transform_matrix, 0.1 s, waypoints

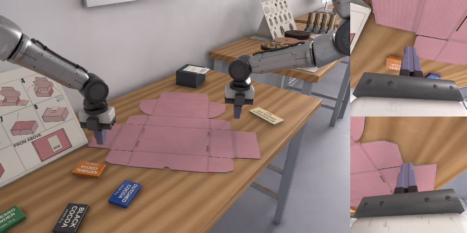R 139 -167 861, 0 0 -100, -42 -91 0, 0. L 133 315 861, 0 0 -100, -43 -91 0, 0. Base. Camera -633 305 1351, 83 -25 -49, -30 -95 -1
right matrix: 0.906 -0.422 0.000 0.139 -0.422 -0.906 0.001 -0.167 -0.001 -0.001 -1.000 0.861; gripper: 0.000
left matrix: 0.905 -0.425 -0.004 0.133 -0.425 -0.905 -0.001 0.315 -0.003 0.002 -1.000 0.861; gripper: 0.000
base: 0.000 0.000 0.000

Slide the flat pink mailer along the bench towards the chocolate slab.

right matrix: 0.907 -0.422 -0.001 0.140 -0.422 -0.907 0.002 -0.170 -0.001 -0.002 -1.000 0.831
left matrix: 0.905 -0.425 -0.004 0.133 -0.425 -0.905 -0.001 0.310 -0.003 0.002 -1.000 0.830; gripper: 0.001
